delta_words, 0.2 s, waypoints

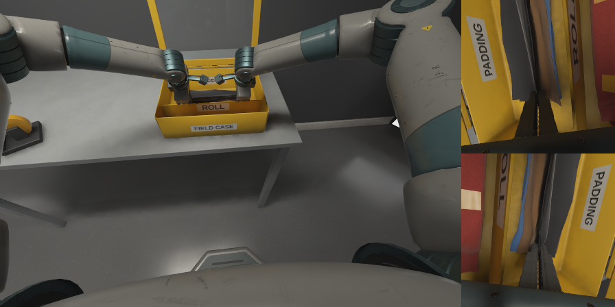R 37 493 653, -4 85 53, -7 -53 84, 3. L -179 493 636, -4 85 53, 7 53 -85, 4. Base. Head -6 54. Camera 1386, 0 82 58, 100 0 0

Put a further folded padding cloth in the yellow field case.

R right 1 down 1 near 2 tipaway 0 close 1 L down 1 near 1 tipaway 0 open 2 B500500500
